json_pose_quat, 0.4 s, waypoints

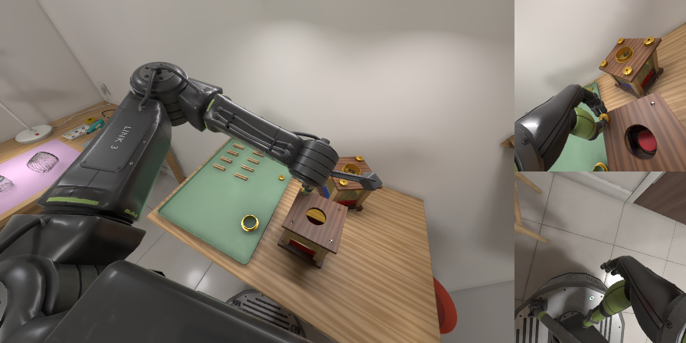R -64 -312 445, 37 52 -77, -37 -67 -64, 96, tips 15 -12 123, 21 106 124, 4 106 125, -13 107 122, -28 104 102. L 416 -16 1027, 0 0 -100, -100 2 0, 9, tips 14 -35 123, 23 -58 124, 6 -60 124, -10 -42 56, -22 -41 51. Base. Head 19 48. Camera 93 24 1424, 63 22 -74, 32 -95 0
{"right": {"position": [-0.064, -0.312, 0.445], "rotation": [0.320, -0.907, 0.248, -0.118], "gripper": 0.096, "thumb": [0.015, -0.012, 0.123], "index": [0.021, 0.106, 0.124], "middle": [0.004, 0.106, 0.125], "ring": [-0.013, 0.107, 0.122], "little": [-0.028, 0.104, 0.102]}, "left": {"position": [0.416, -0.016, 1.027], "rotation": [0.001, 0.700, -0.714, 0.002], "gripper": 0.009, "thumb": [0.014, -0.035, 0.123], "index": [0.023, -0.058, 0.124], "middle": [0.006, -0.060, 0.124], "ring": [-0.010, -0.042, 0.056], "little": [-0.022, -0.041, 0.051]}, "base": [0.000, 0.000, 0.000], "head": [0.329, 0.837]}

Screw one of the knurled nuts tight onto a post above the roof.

{"right": {"position": [-0.063, -0.312, 0.445]}, "left": {"position": [0.415, -0.017, 1.023], "rotation": [0.002, 0.699, -0.715, 0.000], "gripper": 0.001, "thumb": [0.017, -0.051, 0.118], "index": [0.022, -0.053, 0.122], "middle": [0.005, -0.053, 0.121], "little": [-0.021, -0.041, 0.051]}}
